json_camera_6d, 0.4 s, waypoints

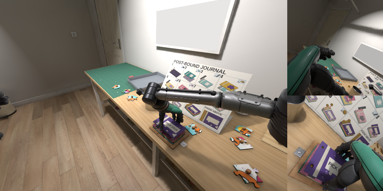R 119 133 537, 9 91 41, 79 -32 52, 85, tips 15 -2 125, 21 97 126, 3 98 126, -12 93 122, -27 92 108. L -351 45 268, 79 -21 57, 52 73 -45, 96, tips 15 12 123, 21 -106 124, 4 -106 125, -13 -107 122, -28 -104 102. Base. Head 8 17. Camera 452, -3 -85 -52
{"right": {"position": [0.119, 0.133, 0.537], "rotation": [-0.606, -0.280, 0.744, 0.791, -0.315, 0.525], "gripper": 0.085, "thumb": [0.015, -0.002, 0.125], "index": [0.021, 0.097, 0.126], "middle": [0.003, 0.098, 0.126], "ring": [-0.012, 0.093, 0.122], "little": [-0.027, 0.092, 0.108]}, "left": {"position": [-0.351, 0.045, 0.268], "rotation": [0.322, -0.650, -0.689, 0.516, 0.730, -0.448], "gripper": 0.096, "thumb": [0.015, 0.012, 0.123], "index": [0.021, -0.106, 0.124], "middle": [0.004, -0.106, 0.125], "ring": [-0.013, -0.107, 0.122], "little": [-0.028, -0.104, 0.102]}, "base": [0.000, 0.000, 0.000], "head": [0.135, 0.296]}

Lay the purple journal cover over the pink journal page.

{"right": {"position": [0.119, 0.143, 0.542], "rotation": [-0.606, -0.281, 0.744, 0.791, -0.316, 0.525], "gripper": 0.070, "thumb": [0.015, 0.021, 0.126], "index": [0.021, 0.084, 0.127], "middle": [0.003, 0.090, 0.126], "ring": [-0.012, 0.092, 0.121], "little": [-0.028, 0.094, 0.107]}, "left": {"position": [-0.351, 0.046, 0.268], "rotation": [0.322, -0.650, -0.689, 0.516, 0.730, -0.448], "gripper": 0.096, "thumb": [0.015, 0.012, 0.123], "index": [0.021, -0.106, 0.124], "middle": [0.004, -0.106, 0.125], "ring": [-0.013, -0.107, 0.122], "little": [-0.028, -0.104, 0.102]}, "base": [0.000, 0.000, 0.000], "head": [0.135, 0.296]}
